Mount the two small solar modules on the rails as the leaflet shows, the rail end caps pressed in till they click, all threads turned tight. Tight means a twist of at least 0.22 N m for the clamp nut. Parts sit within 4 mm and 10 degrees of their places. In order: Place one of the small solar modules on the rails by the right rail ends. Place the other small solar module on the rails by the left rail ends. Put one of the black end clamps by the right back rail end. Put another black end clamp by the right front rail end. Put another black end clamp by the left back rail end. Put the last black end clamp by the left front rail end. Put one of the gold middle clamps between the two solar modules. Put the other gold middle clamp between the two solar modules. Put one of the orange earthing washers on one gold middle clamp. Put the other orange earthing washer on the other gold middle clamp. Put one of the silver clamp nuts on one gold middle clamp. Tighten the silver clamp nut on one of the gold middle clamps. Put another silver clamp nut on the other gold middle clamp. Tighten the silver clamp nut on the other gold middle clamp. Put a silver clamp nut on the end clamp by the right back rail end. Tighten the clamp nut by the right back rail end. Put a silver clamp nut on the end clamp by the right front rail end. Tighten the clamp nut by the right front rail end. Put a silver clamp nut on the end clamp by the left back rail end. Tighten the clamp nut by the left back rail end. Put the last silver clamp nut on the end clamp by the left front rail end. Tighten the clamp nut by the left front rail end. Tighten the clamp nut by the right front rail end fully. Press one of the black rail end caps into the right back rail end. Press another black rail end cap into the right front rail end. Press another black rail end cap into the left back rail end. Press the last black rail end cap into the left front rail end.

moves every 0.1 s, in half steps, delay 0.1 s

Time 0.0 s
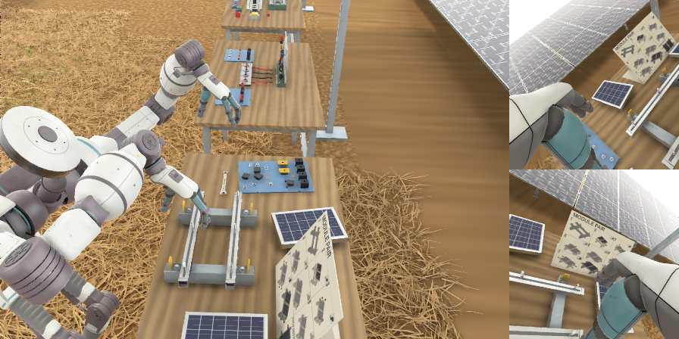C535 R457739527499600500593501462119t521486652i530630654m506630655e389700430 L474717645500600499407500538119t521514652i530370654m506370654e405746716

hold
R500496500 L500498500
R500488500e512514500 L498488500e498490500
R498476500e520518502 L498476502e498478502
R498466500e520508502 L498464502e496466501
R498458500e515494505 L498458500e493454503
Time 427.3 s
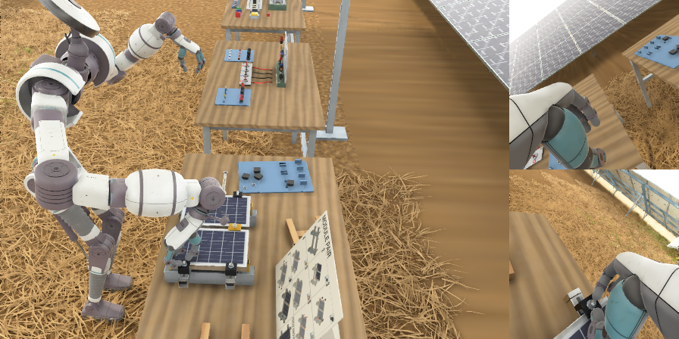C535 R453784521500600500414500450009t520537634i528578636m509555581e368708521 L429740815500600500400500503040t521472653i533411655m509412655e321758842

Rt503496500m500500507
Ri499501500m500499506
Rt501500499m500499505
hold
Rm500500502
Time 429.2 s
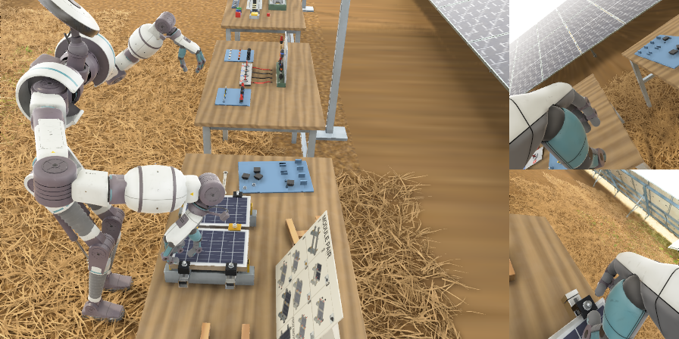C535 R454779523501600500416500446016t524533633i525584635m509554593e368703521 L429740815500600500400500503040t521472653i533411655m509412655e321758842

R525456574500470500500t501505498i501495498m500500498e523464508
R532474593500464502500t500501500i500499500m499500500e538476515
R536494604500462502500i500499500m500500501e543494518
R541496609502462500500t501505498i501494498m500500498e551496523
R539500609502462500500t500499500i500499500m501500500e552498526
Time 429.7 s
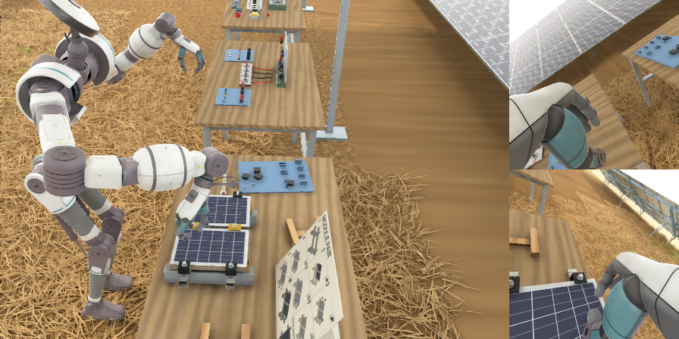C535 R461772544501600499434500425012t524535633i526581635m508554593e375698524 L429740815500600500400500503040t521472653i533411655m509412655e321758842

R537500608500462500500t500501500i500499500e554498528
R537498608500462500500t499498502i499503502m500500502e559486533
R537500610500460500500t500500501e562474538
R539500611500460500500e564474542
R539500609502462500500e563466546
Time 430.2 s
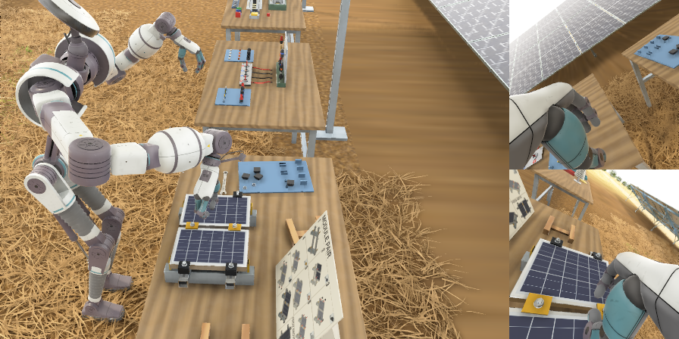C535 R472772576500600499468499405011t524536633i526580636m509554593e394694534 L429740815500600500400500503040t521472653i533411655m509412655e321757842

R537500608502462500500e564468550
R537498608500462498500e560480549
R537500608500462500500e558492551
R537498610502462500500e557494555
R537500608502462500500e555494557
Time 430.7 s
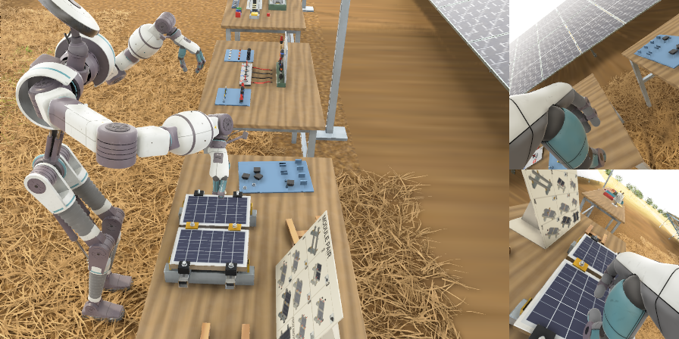C535 R482772604500600500502500400011t524536633i526580636m509554593e411688548 L429739815500600500400500503040t521472653i533411655m509412655e321757842

R535506608502462498500e552498558
R538508606500460498500e549498558
R535524600500460498500e547506557
R532542593500462500500e543516555
R531558587502462498500e537524551
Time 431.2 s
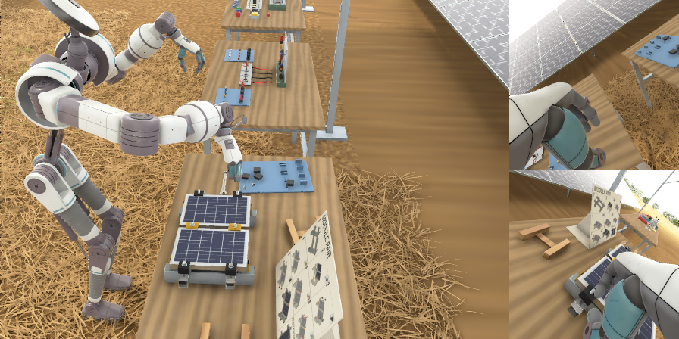C535 R490776629500600499533500406011t524536633i526580636m509554593e422688561 L429740815500600500400500503040t521472653i533411655m509412655e321757842

R531566585502462498500e534528551
R528576582502462498500e532540550
R529576578502462498500e526552545
R524572569500466498500
R520564557500472498500
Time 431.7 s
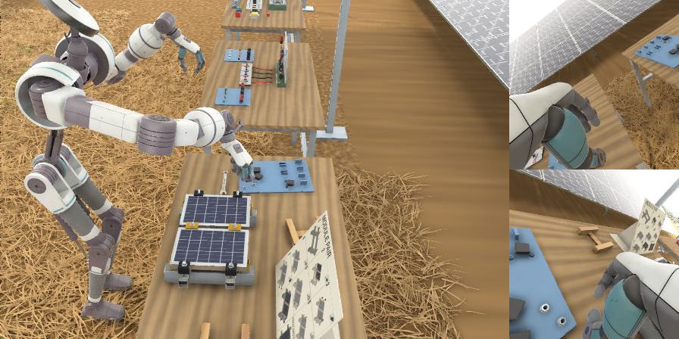C535 R498796653499600499565500424011t524536633i526580636m509554593e432700578 L429740815500600500400500503040t521472653i533411655m509412655e321757842

R512548535502482498500
R508530514
R502514502502498498500
hold
hold
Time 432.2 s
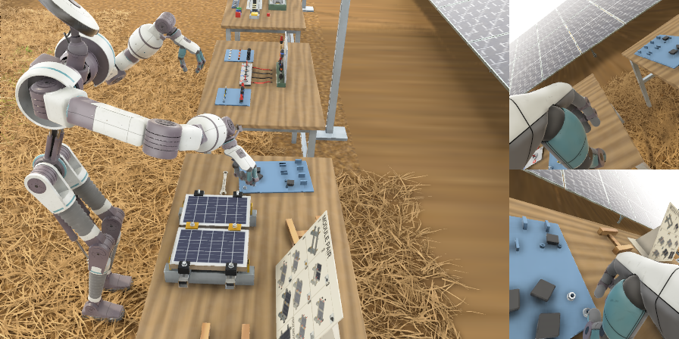C535 R500803658500600500571500430011t524536633i526580636m509554593e434704581 L429740815500600500400500503040t521472653i533411655m509412655e321757842

hold
R500510500
R500518500
R498528498e503510505
R500532498
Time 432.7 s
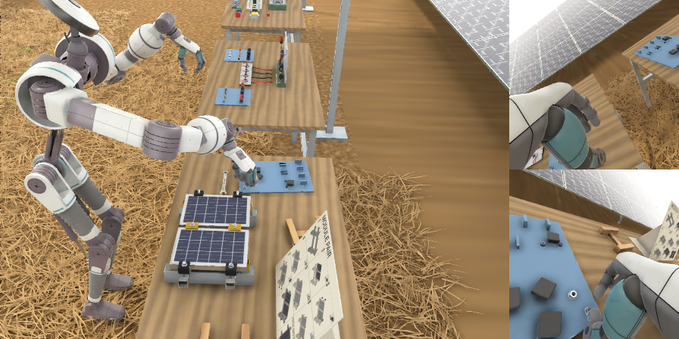C535 R500805658500600500571500430011t524536633i526580636m509554593e434705581 L429740815500600500400500503040t521472653i533411655m509412655e321758842

R498532500
R500524500
R500518500
R500512500
hold
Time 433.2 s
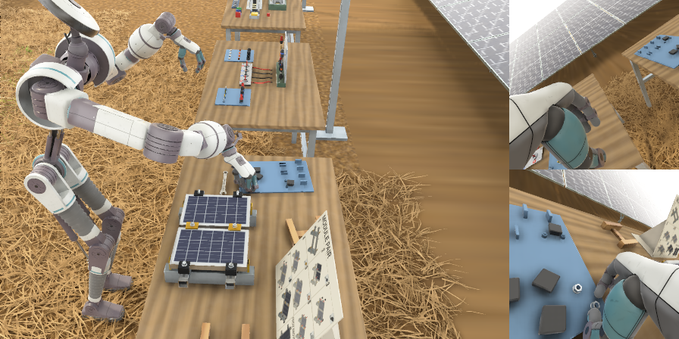C535 R500812657500600500571500430011t524536633i526580635m509554593e434709582 L429740815500600500400500503040t521472653i533411655m509412655e321758842

hold
Rt500502500i500499500
Rt500505500i501495500
hold
R500504502
Rt500502500i500496501
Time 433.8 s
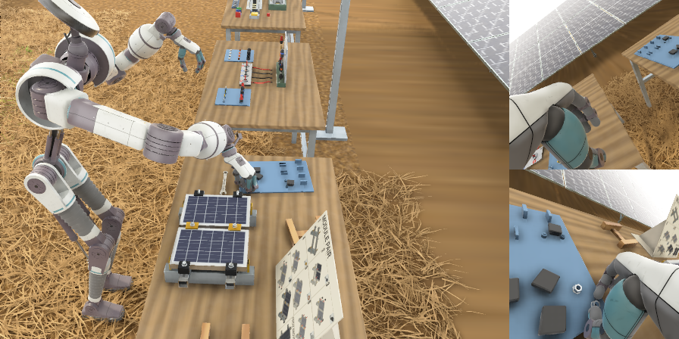C535 R500812657500600500571500430005t524541633i527576635m509554593e434709582 L429740815500600500400500503040t521472653i533411655m509412655e321758842

Ri500496501
Rt500502500i500496501
Rt500503500i501495500
Rt500499500i500499500
Rt500501499i500498499m500500498
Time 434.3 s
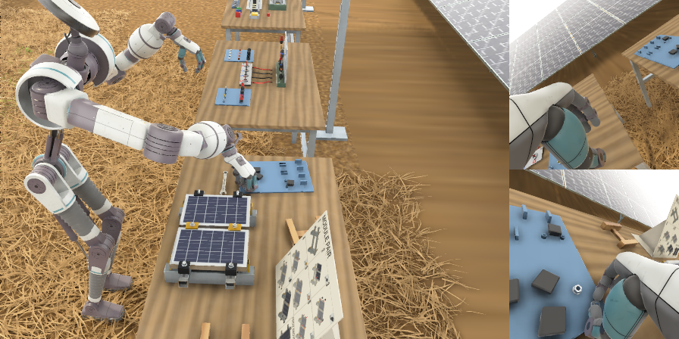C535 R500812657500600500571500430001t524542634i527573635m509554593e434709582 L429740815500600500400500503040t521472653i533411655m509412655e321758842

Rt500503498i500497498m500499496
hold
Rm500500496
Rm500500496
Rm500500496
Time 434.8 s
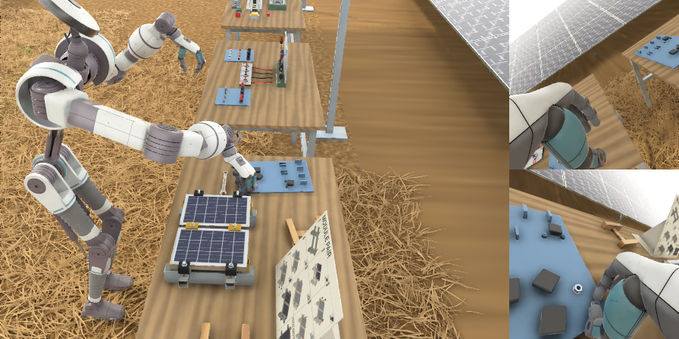C535 R500812657500600500571500430001t524542633i527573635m509554588e434709582 L429740815500600500400500503040t521472653i533411655m509412655e321758842

Rt501504499i501496499m500500496
R498496502t501505498i501495499m500500496
R498488502m500500496
R500474500i501494498m500500497e500480498
R500462498500496500500m500501497
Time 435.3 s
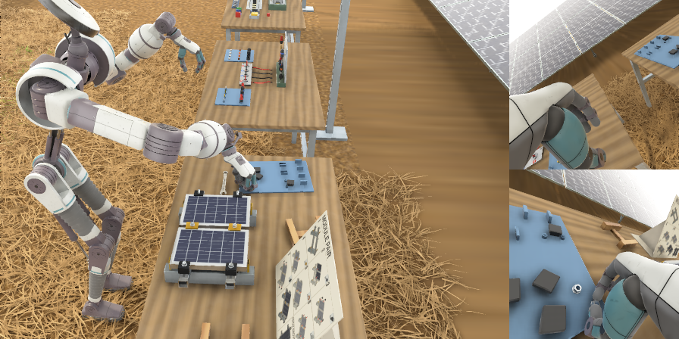C535 R500810658500600500571500430000t525543633i527573636m509554582e434709582 L429740815500600500400500503040t521472653i533411655m509412655e321758842

R499458494500480500500
R496462487500462500500m500502498
R498462477500440500500e464456430
R497466471500420500500e449450412
R496468467500408500500e436452403
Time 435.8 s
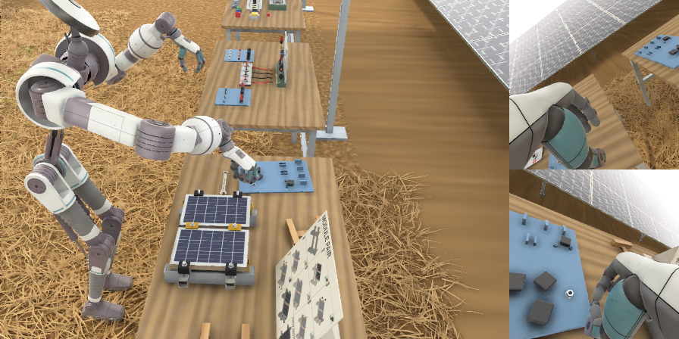C535 R500799654500600500593500464002t525543633i527573636m509556578e427697568 L430740815500600500400500503040t521472653i533411655m509412655e321758842

R494468466502406500500e433458409
R495466469502412500500e439456424
R493474470502418502500e451456446
R498476477502430500500e465454467
R501482482502448500500e480458484
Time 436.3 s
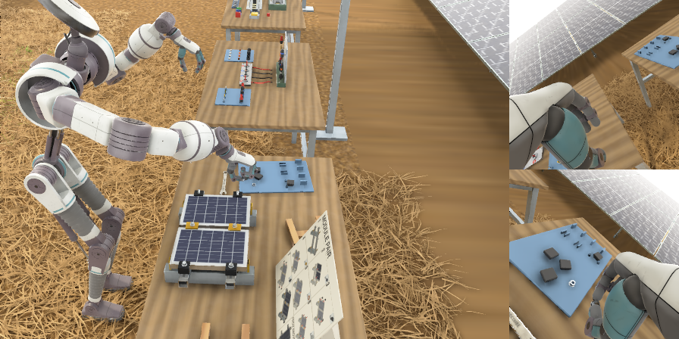C535 R498792647500600499594501533002t525543633i527573636m509556578e415688553 L429739815500600500400500503040t521472653i533411655m509412655e321758842

R496492487502460502500e492456499
R498488487502462502500e498442510
R500484488502464500500
R498490487502466500500e494488497
R498490487500464502500e485522479
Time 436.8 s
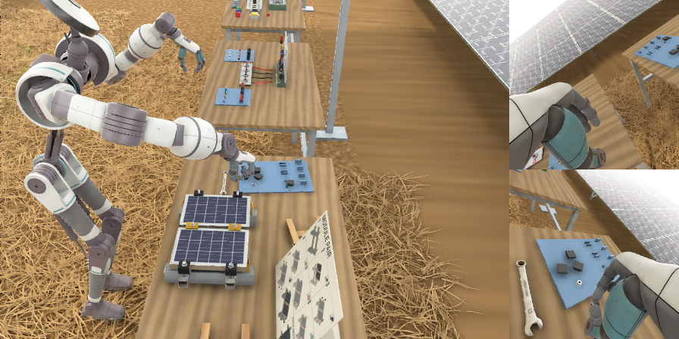C535 R498789643500600500574500567002t525543633i527573636m509556578e412676552 L429740815500600500400500503040t521472653i533411655m509412655e321758842

R501486486500462502500e483542472
R499488486500462502500e484550475
R499488486500462500500e486552477
R498486487500458500500e491550484
R495486483500448502500e496552491
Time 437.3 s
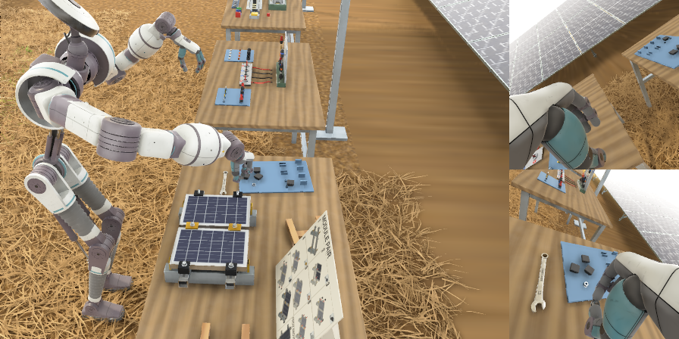C535 R497785639500600499547501588002t525543633i527573636m509556578e409688547 L429740815500600500400500503040t521472653i533411655m509412655e321758842

R498478479502438500500e504546501
R496476475502428500500e516540513
R497476473500418502500e531530530
R497468471498408502500e543516544
R497468469498404502500e551506556
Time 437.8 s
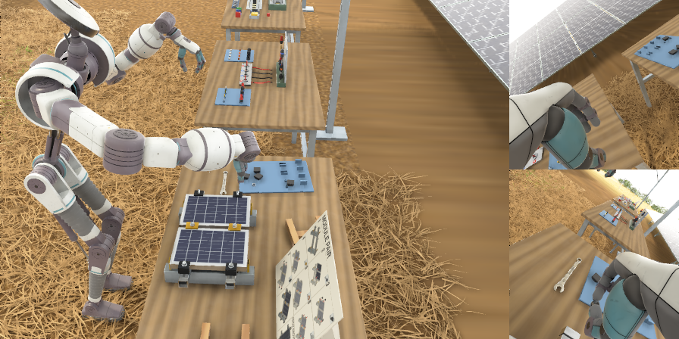C535 R496778633501600501481500598002t525543633i527573636m509556578e413697551 L429740815500600500400500503040t521472653i533411655m509412655e321758842

R495472469498402502500e554500563
R496474467496404501500e553492566
R495482462496404501500e547488563
R495488460496404501500e542488558
R495498459494404501500e535488551
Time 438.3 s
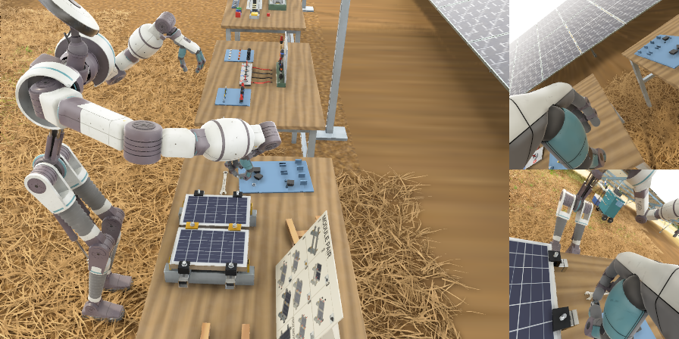C535 R495773623501600503413499549002t525543633i527573636m509556578e424696564 L429740815500600500400500503040t521472653i533411655m509412655e321758842

R497506459494404499500e527488541
R497516463494408499500e519490530
R497526473494420499500e514494523
R497530481494440499500e511498516
R500524490494464499500
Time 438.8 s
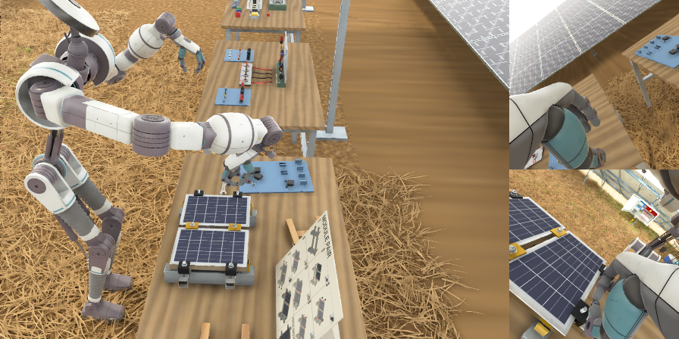C535 R494777615500600502402500478002t525543633i527573636m509556578e428694570 L429740815500600500400500503040t521472653i533411655m509412655e321758842

R501520494494484499500
hold
hold
hold
hold
R498502500
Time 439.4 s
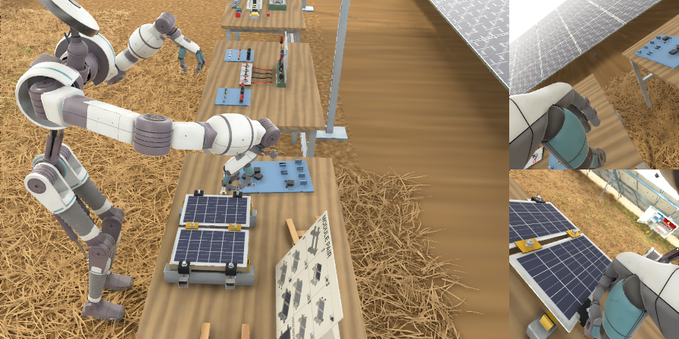C535 R494780615500600500404500471002t525543633i527573636m509556578e429695571 L429740815500600500400500503040t521472653i533411655m509412655e321758842

R498504500
R498508500
R500508500
R500512500
R500514500
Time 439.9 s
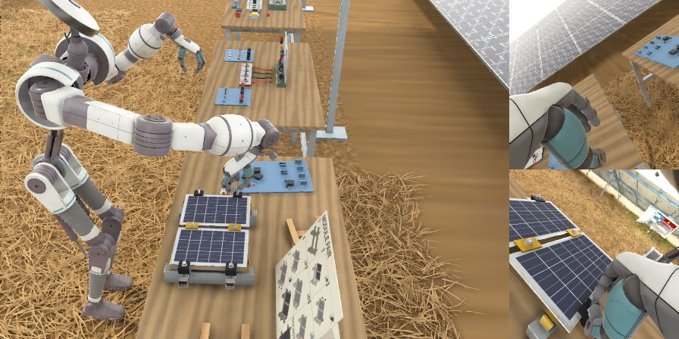C535 R493781615500600500404500471002t525543633i527573636m509556578e429695571 L429740815500600500400500503040t521472653i533411655m509412655e321758842

R498516500
R500514500
R500514498
R500510498
hold
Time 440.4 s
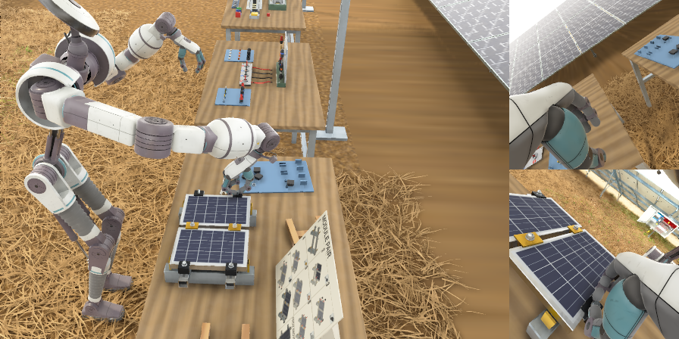C535 R493785615500600500404500471002t525542633i527572635m509556578e429698572 L430740815500600500400500503040t521472653i533411655m509412655e321758842

hold
hold
R500502500500514500500t501507498i501494497
R500500502500534500500t501511496i501491495m500500501e497504495
R502500502502566500500
R504500503502592500500i502490495e481516470
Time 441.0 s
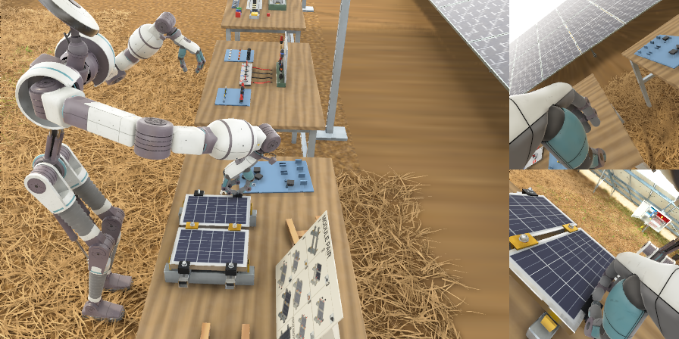C535 R493785615500600499402500482002t525542633i527572635m509556579e429698571 L429740815500600500400500503040t521472653i533411655m509412655e321758842

R504500503502606498500m500500499
R504500503500608498500e456510437
R504500501502608498500
R504500499502608498500e435502419
R504500499502608498500
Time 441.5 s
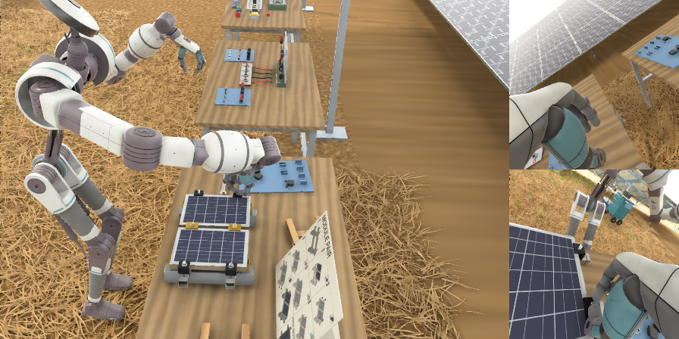C535 R494785615500600499432501573001t525543633i527572635m509556578e417702555 L429740815500600500400500503040t521472653i533411655m509412655e321758842

R502500498502608498500e422490417
R502500498504606499500
R503500496502602498500e423476433
R502500498503590496500
R502500498503578496500e446464460
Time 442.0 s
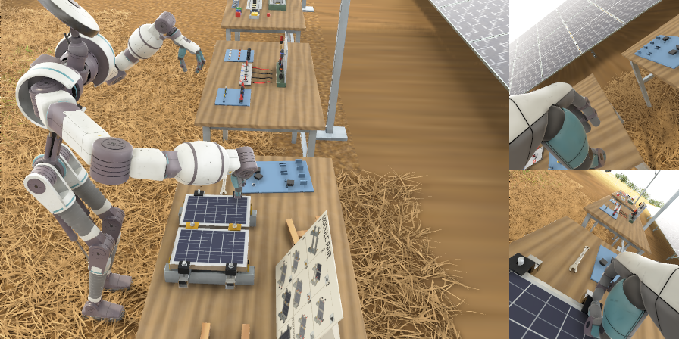C535 R495785615498600499511501599001t525543634i527572635m509556578e401699540 L429740815500600500400500503040t521472653i533411655m509412655e321758842

R500500498502570498500
R500500498500562500500
R502500498500554500500e485456493
R500500498500550498500
R500500498500548498500e491472496
